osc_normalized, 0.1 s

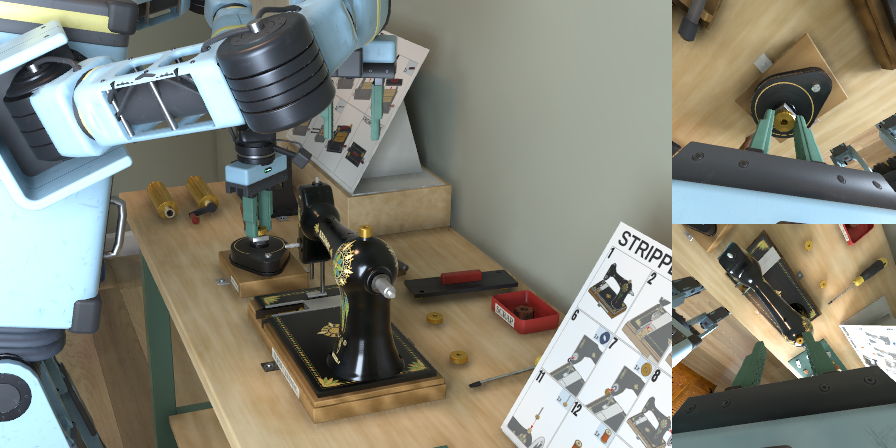R 386 -259 350, -1 0 -100, 90 -43 -1, 50. L 346 105 87, 0 0 -100, -79 -61 0, 27. Base. Camera -41 -1455 696, 30 89 -35, 95 -32 0

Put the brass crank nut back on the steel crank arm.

[0.000, 0.000, 0.000, 0.000, 0.000, 0.000, 0.08, 0.000, 0.000, 0.000, 0.007, -0.002, -0.328, 1.00, 0.000, 0.000, 0.000]
